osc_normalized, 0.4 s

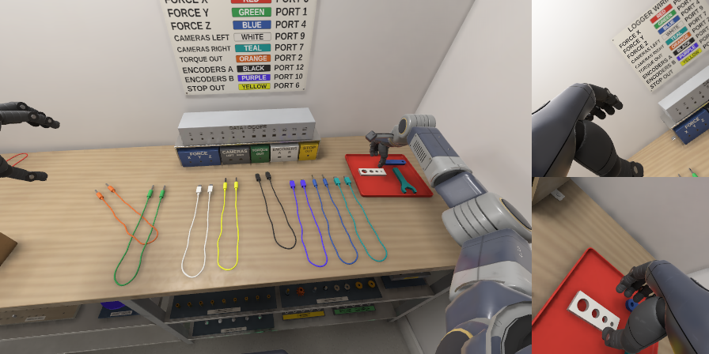R 697 -484 961, -2 -13 -99, 100 -10 0, 52, tips 15 15 124, 21 81 125, 4 83 125, -12 82 122, -28 84 109. L 450 359 1246, 63 -11 -76, -75 13 -64, 80, tips 15 1 124, 21 -94 126, 4 -94 125, -13 -94 122, -27 -94 107. Base. Head -5 44. Camera 115 -7 1470, 71 -6 -70, -9 -100 0

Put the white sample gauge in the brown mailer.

[0.008, -0.031, -0.282, -0.088, 0.014, -0.002, -0.11, 0.000, 0.000, 0.000, 0.006, -0.005, 0.000, 0.000, -0.012, 0.000, 0.000, 0.000, 0.000, 0.000, 0.000, 0.000, 0.000, 0.000, 0.000, 0.000, 0.000, 0.000, -0.66, 0.000, 0.000, 0.000, 0.000, 0.000, 0.000, 0.000, 0.000, 0.000, 0.000, 0.000, 0.000, 0.000, 0.000, 0.000, 0.000, 0.000, 0.000, 0.000, 0.000]
